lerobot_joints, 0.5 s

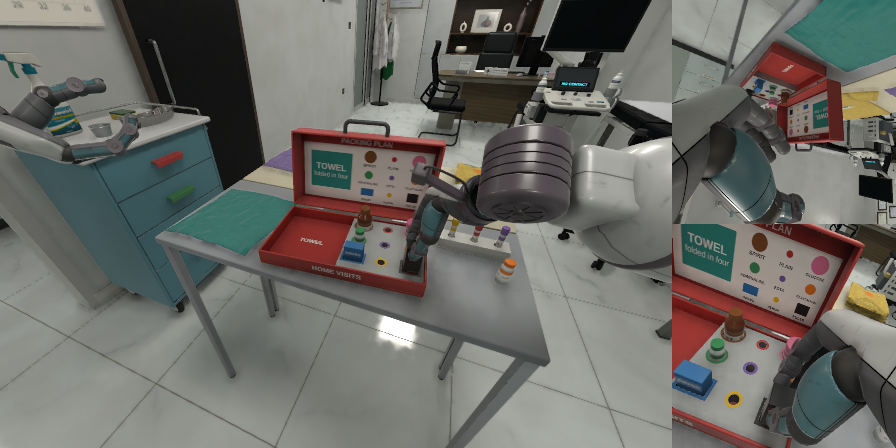R joints 115 66 -73 137 54 -86 96, 641 -207 105, 10 24 -97, 93 -38 0, 26, tips 22 33 153, 30 78 155, 6 81 154. L joints 101 73 -47 99 -36 59 -20, 779 318 336, 62 -73 27, 31 55 77, 52, tips 21 -22 153, 30 -94 155, 6 -94 154. Torso joints 276. Base. Head -6 36. Camera 266 -9 440, 80 -9 -59, -11 -99 0
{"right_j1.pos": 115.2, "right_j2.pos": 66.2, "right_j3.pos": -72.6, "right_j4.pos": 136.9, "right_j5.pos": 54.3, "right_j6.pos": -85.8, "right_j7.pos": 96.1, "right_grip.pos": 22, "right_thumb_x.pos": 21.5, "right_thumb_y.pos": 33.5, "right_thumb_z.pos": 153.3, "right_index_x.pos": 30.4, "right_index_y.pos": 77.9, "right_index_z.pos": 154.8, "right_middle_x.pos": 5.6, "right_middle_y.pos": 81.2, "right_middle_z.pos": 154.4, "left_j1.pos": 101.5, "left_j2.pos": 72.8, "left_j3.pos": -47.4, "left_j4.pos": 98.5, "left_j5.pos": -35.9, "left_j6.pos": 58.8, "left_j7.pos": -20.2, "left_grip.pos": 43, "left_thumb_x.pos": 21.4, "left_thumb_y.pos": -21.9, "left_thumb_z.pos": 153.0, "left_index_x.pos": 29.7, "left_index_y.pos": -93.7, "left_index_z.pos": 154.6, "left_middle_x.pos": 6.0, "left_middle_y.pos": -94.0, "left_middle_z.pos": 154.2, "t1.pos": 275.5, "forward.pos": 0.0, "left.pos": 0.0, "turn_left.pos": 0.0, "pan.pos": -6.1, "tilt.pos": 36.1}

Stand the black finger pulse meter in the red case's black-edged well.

{"right_j1.pos": 114.7, "right_j2.pos": 65.6, "right_j3.pos": -72.6, "right_j4.pos": 137.3, "right_j5.pos": 52.7, "right_j6.pos": -87.8, "right_j7.pos": 99.8, "right_grip.pos": 9, "right_thumb_x.pos": 22.9, "right_thumb_y.pos": 40.6, "right_thumb_z.pos": 152.0, "right_index_x.pos": 30.1, "right_index_y.pos": 72.1, "right_index_z.pos": 153.3, "right_middle_x.pos": 5.7, "right_middle_y.pos": 79.2, "right_middle_z.pos": 153.5, "left_j1.pos": 101.5, "left_j2.pos": 72.8, "left_j3.pos": -47.4, "left_j4.pos": 98.6, "left_j5.pos": -35.9, "left_j6.pos": 58.8, "left_j7.pos": -20.1, "left_grip.pos": 44, "left_thumb_x.pos": 21.6, "left_thumb_y.pos": -22.1, "left_thumb_z.pos": 153.1, "left_index_x.pos": 29.7, "left_index_y.pos": -93.9, "left_index_z.pos": 154.6, "left_middle_x.pos": 6.0, "left_middle_y.pos": -94.2, "left_middle_z.pos": 154.3, "t1.pos": 275.5, "forward.pos": 0.0, "left.pos": -0.2, "turn_left.pos": 0.0, "pan.pos": -6.1, "tilt.pos": 36.1}
